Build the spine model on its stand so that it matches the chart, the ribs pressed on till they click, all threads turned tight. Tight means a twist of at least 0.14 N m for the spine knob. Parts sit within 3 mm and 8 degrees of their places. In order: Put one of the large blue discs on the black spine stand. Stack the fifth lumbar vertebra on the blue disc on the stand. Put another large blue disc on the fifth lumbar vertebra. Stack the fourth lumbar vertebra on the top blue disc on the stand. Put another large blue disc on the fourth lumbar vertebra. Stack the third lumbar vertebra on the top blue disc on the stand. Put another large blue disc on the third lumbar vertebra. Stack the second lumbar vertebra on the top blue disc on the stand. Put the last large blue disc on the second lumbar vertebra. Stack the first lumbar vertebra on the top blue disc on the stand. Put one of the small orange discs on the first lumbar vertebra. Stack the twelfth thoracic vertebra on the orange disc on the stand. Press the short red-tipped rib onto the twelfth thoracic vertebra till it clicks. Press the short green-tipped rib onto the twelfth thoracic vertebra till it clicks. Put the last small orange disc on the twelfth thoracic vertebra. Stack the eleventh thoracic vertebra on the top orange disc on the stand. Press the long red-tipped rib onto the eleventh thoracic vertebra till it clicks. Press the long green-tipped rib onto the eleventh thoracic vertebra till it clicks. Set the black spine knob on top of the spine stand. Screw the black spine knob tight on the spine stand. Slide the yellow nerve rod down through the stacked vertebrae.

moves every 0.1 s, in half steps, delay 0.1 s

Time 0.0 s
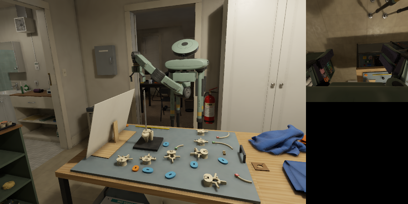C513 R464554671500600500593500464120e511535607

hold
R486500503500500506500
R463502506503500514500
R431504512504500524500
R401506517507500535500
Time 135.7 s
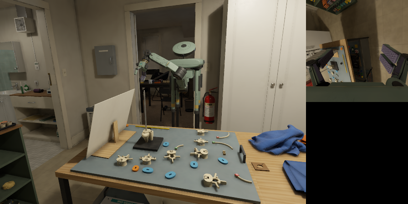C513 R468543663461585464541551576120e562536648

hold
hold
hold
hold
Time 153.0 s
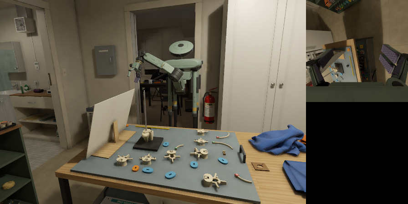C513 R455544634461585465541550576120e550536622

hold
hold
hold
hold
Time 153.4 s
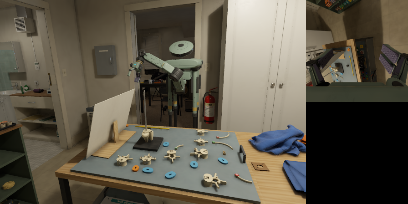C513 R456543636461585464541550576120e550536623

hold
hold
hold
hold
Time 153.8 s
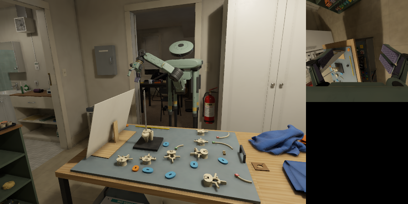C513 R456543636461585464541550576120e550536623

hold
B495500500
B483500500
B467500500
B454500500
B447499499
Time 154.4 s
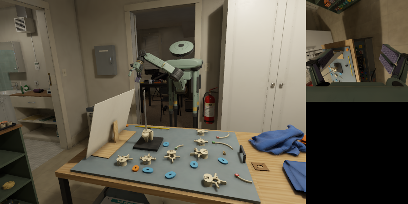C513 R458544641461585465541550576120e552536629

B449499499
B457500500
B472500500
hold
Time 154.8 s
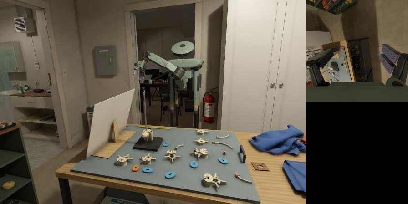C513 R465543661461585464541551576120e559536648

hold
hold
hold
hold
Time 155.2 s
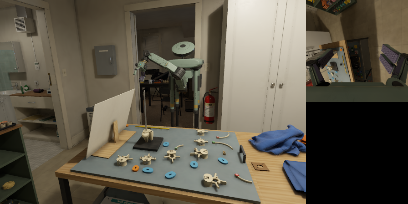C513 R466543663461585464541550576120e560536650

hold
hold
hold
hold
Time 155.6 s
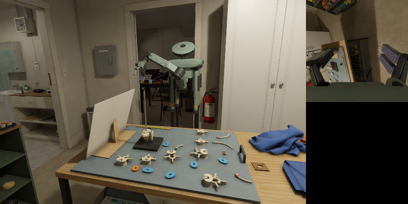C513 R466543663461585464541550576120e560536650

hold
hold
B505500500
B517500500
B533500500
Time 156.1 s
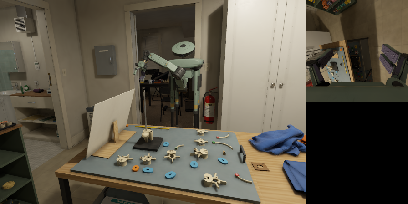C513 R466543663461585464541551576120e560536650

B547500501
B553500501
B552500501
B544500500
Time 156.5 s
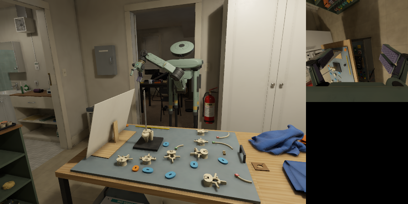C513 R458543642461585464541550576120e552536629

B528500500
hold
hold
hold
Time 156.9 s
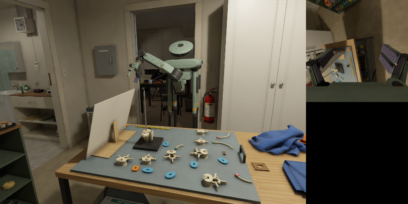C513 R455543635461585464541550576120e549536622

hold
hold
hold
hold
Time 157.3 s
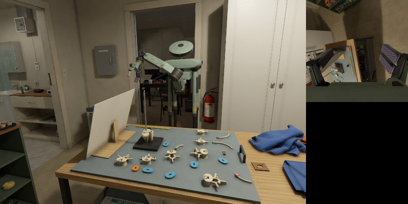C513 R456543635461585464541550576120e550536623

hold
hold
hold
B499500500
B490500500
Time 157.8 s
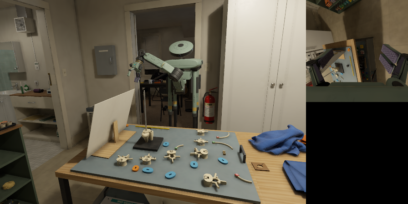C513 R456543635461585464541550576120e550536622

B475500500
B459500500
B449500500
B446500499
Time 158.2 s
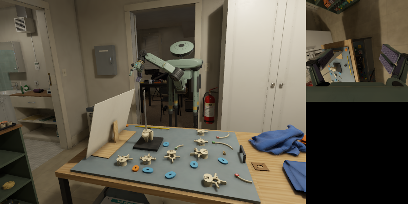C513 R461543649461585464541550576120e555536636

B451500499
B463500500
B479500500
hold
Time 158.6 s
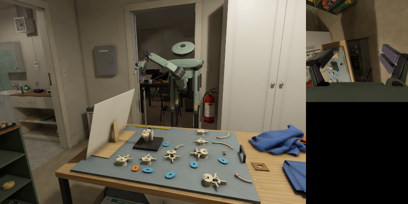C513 R466543665461585464541551576120e560536651

hold
hold
hold
hold
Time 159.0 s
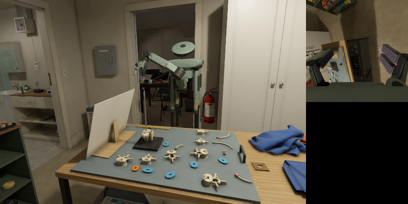C513 R466543664461585464541551576120e560536651

hold
hold
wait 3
B501500500
B510500500
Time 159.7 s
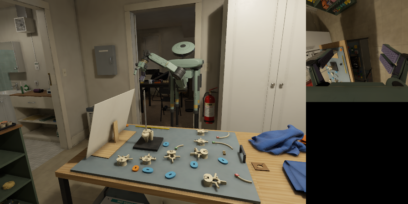C513 R466543664461585464541550576120e560536651

B524500500
B541500500
B551499500
B554499501
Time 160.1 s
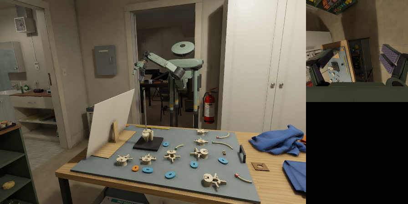C513 R462543654461585464541551576120e555536638

B549499501
B538500500
B521500500
hold
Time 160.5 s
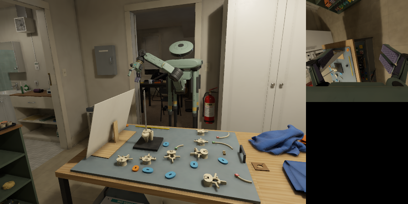C513 R455544635461585465541550576120e549536622

hold
hold
hold
hold
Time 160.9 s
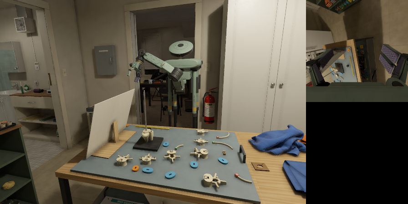C513 R455543636461585464541551576120e549536623

hold
hold
hold
hold
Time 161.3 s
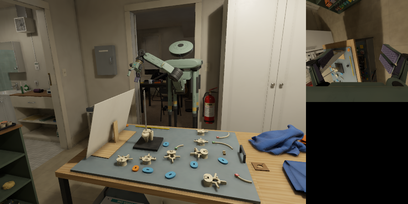C513 R455543636461585464541550576120e549536623

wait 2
B495500500
B484500500
B467501500
B454501499
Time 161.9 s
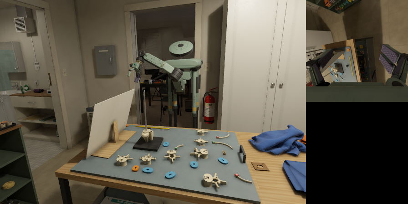C513 R456544637461585465541550576120e550536625

B447501499
B449500499
B456500500
B472501500
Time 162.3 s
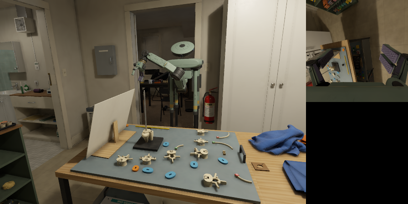C513 R463543657461585464541550576120e557536644

hold
hold
hold
hold
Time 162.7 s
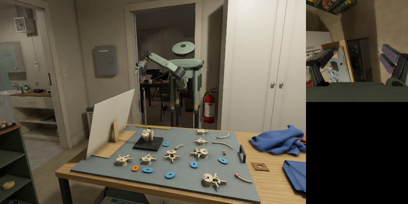C513 R466543664461585464541551576120e560536651

hold
hold
hold
hold
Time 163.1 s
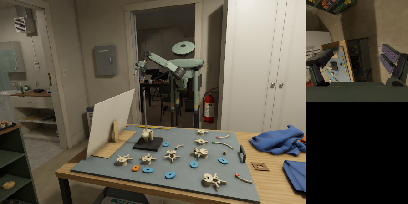C513 R466543663461585464541550576120e560536650

hold
hold
hold
B505500500
B517500500
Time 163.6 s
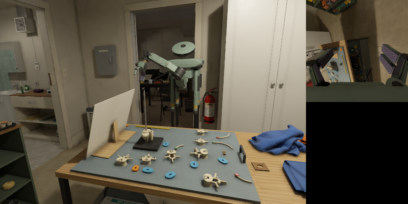C513 R466543663461585464541551576120e560536650

B533500500
B547499500
B554499500
B551499500
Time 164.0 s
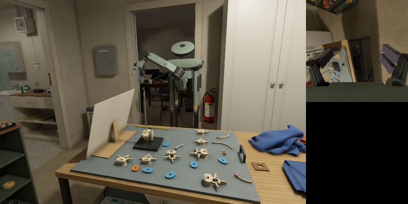C513 R461543650461585464541551576120e554536634

B542500500
B528500501
hold
hold
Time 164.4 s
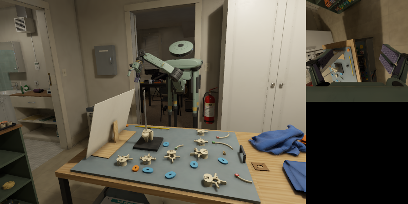C513 R455544634461585465541550576120e549536622

hold
hold
hold
hold
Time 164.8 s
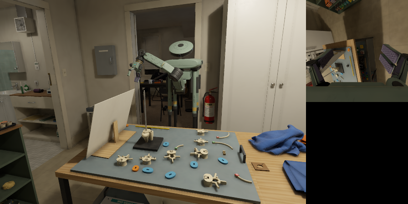C513 R455543636461585464541550576120e550536623

hold
hold
hold
hold
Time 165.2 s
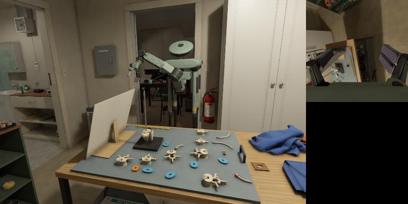C513 R455543635461585464541550576120e549536623

hold
B495500500
B483500500
B467500500
B454500500
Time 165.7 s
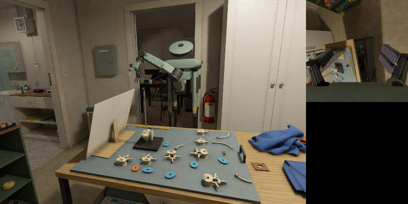C513 R457544639461585465541550576120e552536629

B447500500
B447500500
B455499500
B471499500
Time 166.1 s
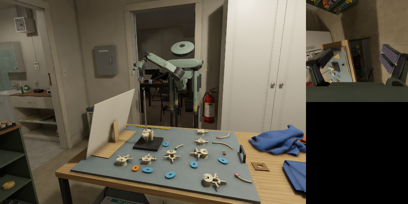C513 R464543660461585464541551576120e559536648

hold
hold
hold
hold
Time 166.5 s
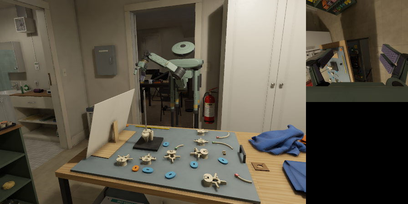C513 R466543664461585464541550576120e560536651

hold
hold
hold
hold
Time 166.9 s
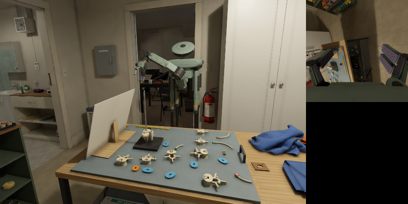C513 R466543664461585464541550576120e560536651

hold
hold
hold
B505500500
B517500500
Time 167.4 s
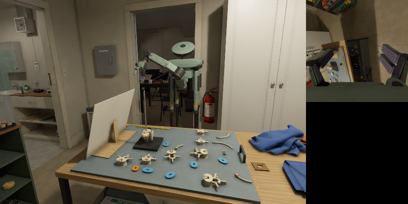C513 R466543664461585464541550576120e560536651

B533500500
B546499500
B554499500
B552499500
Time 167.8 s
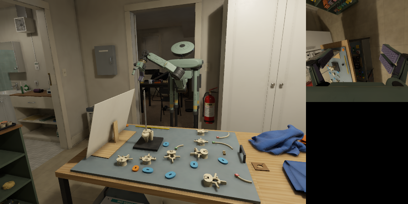C513 R461543650461585464541551576120e554536635

B545500500
B530500500
hold
hold
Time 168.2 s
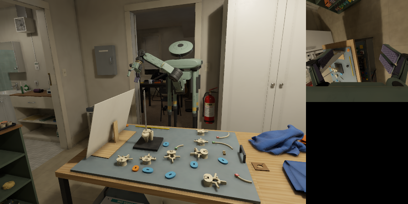C513 R454544634461585465541550576120e549536622

hold
hold
hold
hold
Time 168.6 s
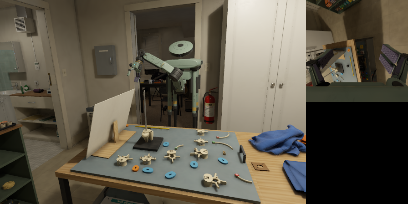C513 R455543636461585464541550576120e549536623

hold
hold
hold
hold
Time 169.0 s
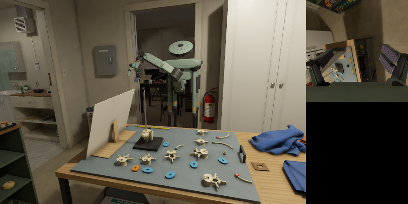C513 R455543636461585464541550576120e549536623

hold
B495500500
B483500500
B467499500
B454499500
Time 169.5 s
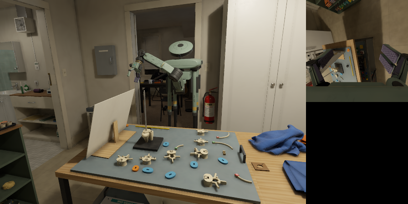C513 R456544639461585465541550576120e551536629

B447498500
B448498500
B457499500
B472500499
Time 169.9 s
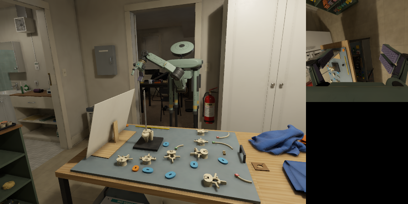C513 R463543660461585464541551576120e558536648

hold
hold
hold
hold
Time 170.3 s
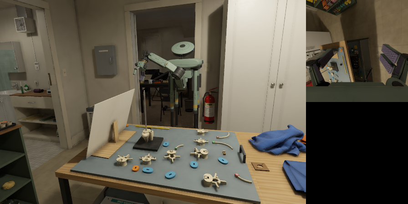C513 R465543664461585464541551576120e559536651

hold
hold
hold
hold
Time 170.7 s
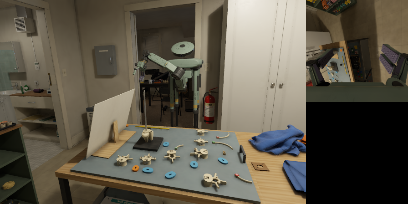C513 R464543664461585464541550576120e559536651

hold
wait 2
B505500500
B517500500
B533500500
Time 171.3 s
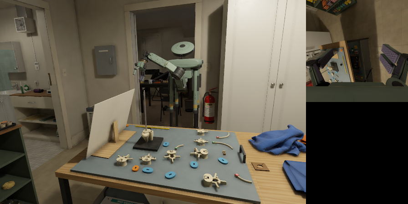C513 R464543663461585464541551576120e558536651

B546500500
B553500501
B552500501
B542500500
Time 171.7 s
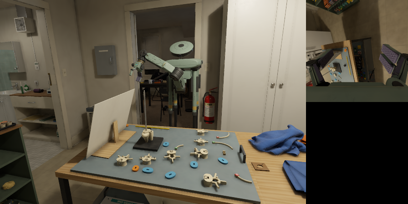C513 R457543645461585464541551576120e553536635

B527500500
hold
hold
hold
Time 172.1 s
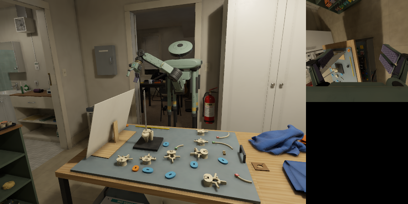C513 R454543636461585465541550576120e548536623

hold
hold
hold
hold
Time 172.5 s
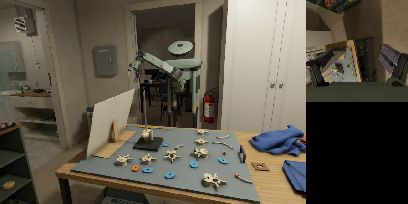C513 R454543636461585464541551576120e548536623

hold
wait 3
B495500500
B483500500
B467500500
